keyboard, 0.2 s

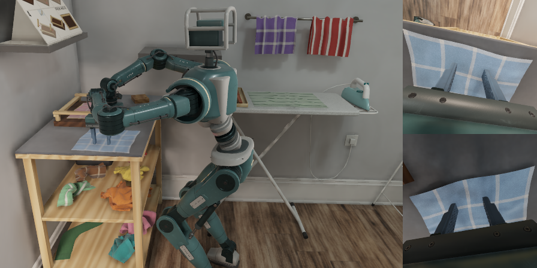R -411 628 1553, 0 100 0, 100 0 -6, 51. L -418 630 1388, 0 100 1, -100 0 5, 52. Base. Camera 660, 1 39 92, 100 -3 0

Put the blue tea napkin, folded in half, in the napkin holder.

R> f7 L> f6
